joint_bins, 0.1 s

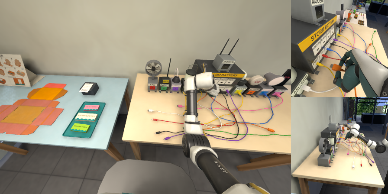R joints 38 3 86 -34 -93 87, 598 -358 122, 47 0 -88, 0 -100 0, 6, tips 19 32 106, 19 61 108, 7 45 63, -10 43 56, -22 42 51. Torso joints 333. Base. Camera 95 3 582, 67 6 -74, 8 -100 -1

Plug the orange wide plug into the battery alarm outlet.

128 127 128 127 128 128 0 128 128 128 128 128 128 128 128 128 128 128 128 128 128 128 128 132 110 128
